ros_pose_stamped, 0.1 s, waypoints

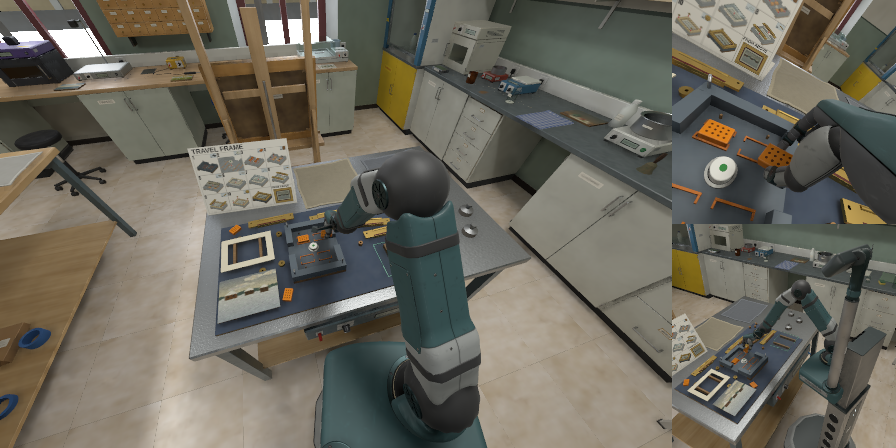R 568 224 94, 1 23 -97, 100 9 4, 16, tips 15 25 124, 15 66 126, 6 45 62. Base. Head 1 49. Camera 18 175 779, 65 1 -76, 2 -100 0
pose: {position: {x: 0.5675, y: 0.2239, z: 0.0940}, orientation: {x: -0.668, y: -0.735, z: -0.089, w: 0.071}}
gripper: {position: 0.0157}
thumb: {thumb_x: 0.0147, thumb_y: 0.0247, thumb_z: 0.1242}
index: {index_x: 0.0151, index_y: 0.0656, index_z: 0.1258}
middle: {middle_x: 0.0064, middle_y: 0.0452, middle_z: 0.0624}
base: {forward: 0.0000, left: 0.0000, turn_left: 0.000}
head: {pan: 0.019, tilt: 0.859}

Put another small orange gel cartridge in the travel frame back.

pose: {position: {x: 0.5078, y: 0.2783, z: 0.0952}, orientation: {x: -0.585, y: -0.807, z: -0.052, w: 0.055}}
gripper: {position: 0.0015}
thumb: {thumb_x: 0.0154, thumb_y: 0.0336, thumb_z: 0.1226}
index: {index_x: 0.0163, index_y: 0.0566, index_z: 0.1237}
base: {forward: 0.0006, left: 0.0000, turn_left: 0.000}
